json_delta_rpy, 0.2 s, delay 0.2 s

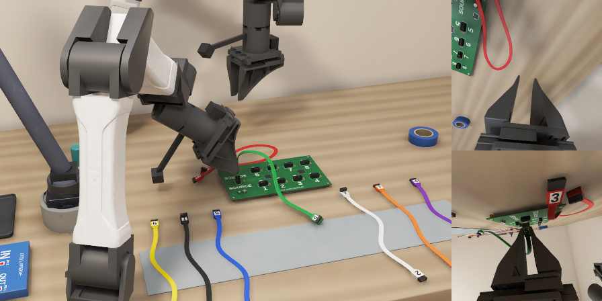R 305 43 37, 80 5 -60, -7 100 -1, 13. L 352 238 109, -3 -1 -100, -35 94 0, 26. Camera 131 -959 630, 14 87 -48, 98 -17 -2

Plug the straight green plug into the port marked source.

{"right": {"position": {"x": 1.3, "y": -1.1, "z": -3.5}, "rotation": {"roll": -0.2, "pitch": -0.7, "yaw": -0.4}, "grip": 0.04}}
